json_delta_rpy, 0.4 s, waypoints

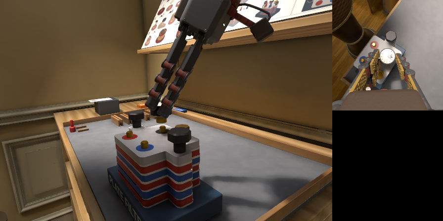R 490 19 189, -36 35 -86, 70 71 0, 38. Camera 350 -313 252, 38 90 -23, 92 -39 -4

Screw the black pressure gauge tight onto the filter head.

{"arm": {"position": {"x": 1.1, "y": 0.1, "z": -9.2}, "rotation": {"roll": 0.1, "pitch": -0.2, "yaw": 0.0}, "grip": 0.26}}
